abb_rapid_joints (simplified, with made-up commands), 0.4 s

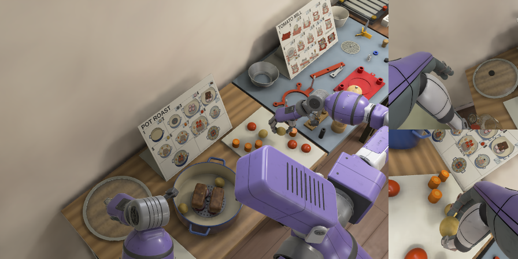R joints 123 106 -106 107 106 -42 -35, 390 -464 820, 0 0 -100, 91 42 0, 34, tips 15 21 124, 24 70 125, 7 70 125, -10 41 58. L joints 126 53 -40 103 74 -115 38, 499 274 1167, 0 0 -100, -100 0 0, 96, tips 15 12 123, 23 -106 124, 6 -106 125, -10 -40 67. Torso joints 338. Base. Camera 86 533 2196, 35 -47 -81, -81 -59 -1
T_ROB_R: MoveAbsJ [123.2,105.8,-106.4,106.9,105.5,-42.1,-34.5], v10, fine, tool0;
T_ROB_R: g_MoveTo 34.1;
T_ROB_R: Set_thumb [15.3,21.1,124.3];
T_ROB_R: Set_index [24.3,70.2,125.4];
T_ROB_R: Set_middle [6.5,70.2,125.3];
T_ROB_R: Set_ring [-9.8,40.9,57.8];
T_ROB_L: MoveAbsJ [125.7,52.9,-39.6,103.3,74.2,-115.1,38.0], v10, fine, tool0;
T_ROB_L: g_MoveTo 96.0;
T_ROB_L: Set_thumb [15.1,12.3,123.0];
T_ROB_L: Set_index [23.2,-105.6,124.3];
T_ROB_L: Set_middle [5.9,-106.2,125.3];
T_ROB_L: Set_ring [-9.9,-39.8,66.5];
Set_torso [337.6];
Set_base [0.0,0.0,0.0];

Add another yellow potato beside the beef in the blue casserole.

T_ROB_R: MoveAbsJ [123.4,103.3,-102.8,109.6,105.4,-45.8,-32.6], v100, fine, tool0;
T_ROB_R: g_MoveTo 19.2;
T_ROB_R: Set_thumb [16.1,30.8,122.5];
T_ROB_R: Set_index [23.6,65.7,124.4];
T_ROB_R: Set_middle [6.4,65.6,124.2];
T_ROB_R: Set_ring [-9.8,41.3,57.0];
T_ROB_L: MoveAbsJ [125.7,52.8,-39.6,103.2,74.2,-115.1,38.0], v10, fine, tool0;
T_ROB_L: Set_thumb [15.1,12.0,123.1];
T_ROB_L: Set_index [22.6,-105.7,124.2];
T_ROB_L: Set_middle [5.5,-106.2,125.3];
T_ROB_L: Set_ring [-9.9,-39.8,66.4];
Set_base [0.0,-0.3,0.0];
